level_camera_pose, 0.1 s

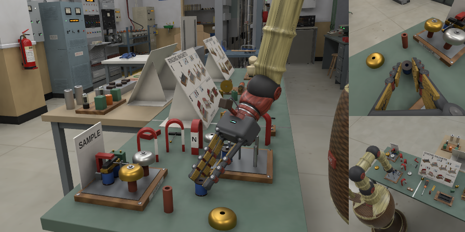R 54 363 641, -61 64 -46, -60 0 80, 28. Base. Camera 400, -1 31 95, 100 5 0
R514591410439564454440500580028 B500500500

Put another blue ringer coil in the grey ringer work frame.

R513587410439564454440500580000
